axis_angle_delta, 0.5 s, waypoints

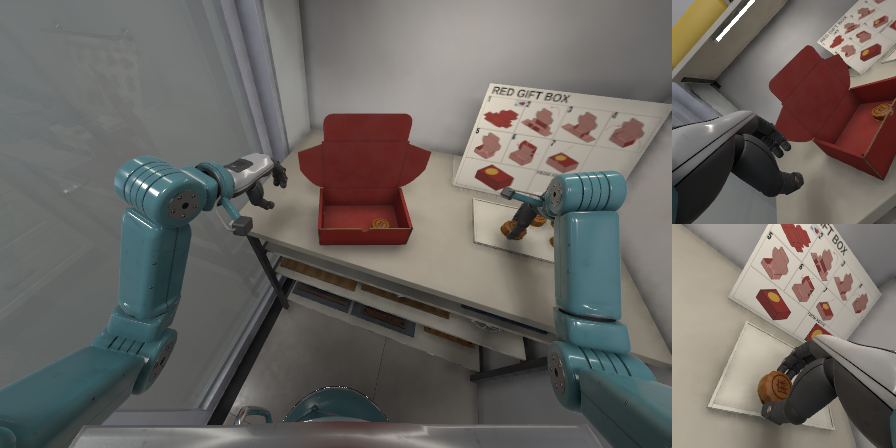R 518 -452 866, 0 0 -100, 75 -66 0, 44, tips 15 14 124, 21 73 125, 4 73 125. L 520 129 979, 35 -14 -93, -86 35 -38, 36, tips 15 -22 124, 21 -72 125, 4 -73 125. Base. Head 0 50. Camera 166 0 1305, 64 0 -77, 0 -100 0

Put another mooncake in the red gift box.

right position: 1.7 11.2 2.5; rotation: 0.01 0.00 1.00 32.8; gripper: 2.9; thumb: 0.0 0.6 -0.1; index: 0.0 -0.4 0.0; middle: 0.0 -0.3 -0.1
left position: 0.0 0.0 0.0; thumb: 0.0 0.0 0.0; index: 0.0 -0.1 0.0; middle: 0.0 0.0 0.0
